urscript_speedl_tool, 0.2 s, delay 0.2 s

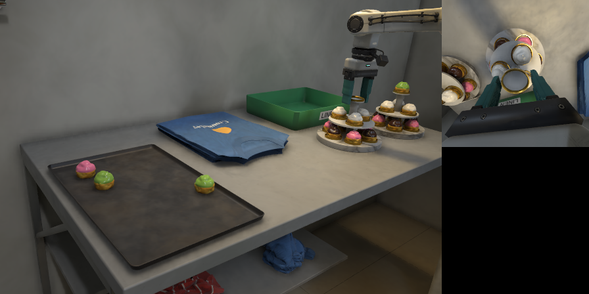R 430 270 1165, 0 100 0, -89 0 -46, 63. Base. Camera 410, 2 36 93, 100 -5 0

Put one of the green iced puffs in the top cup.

speedl(in_tool([0.041, 0.179, -0.081, 0.00, 0.00, 0.00]), a=5)
rq_move(92)
set_base([0.000, 0.000, 0.00])
